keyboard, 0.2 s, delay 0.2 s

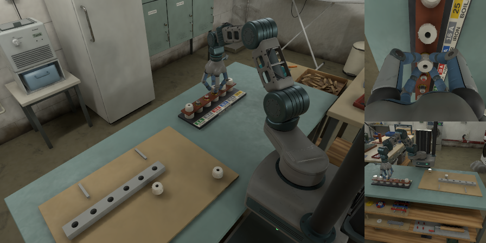R 142 680 1098, 0 100 -1, 9 -1 -100, 33, tips 0 -26 157, 26 0 157, 0 26 157, -26 0 157. Base. Camera 771, -3 64 77, 100 4 0

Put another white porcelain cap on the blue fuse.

> f1 e8 x15
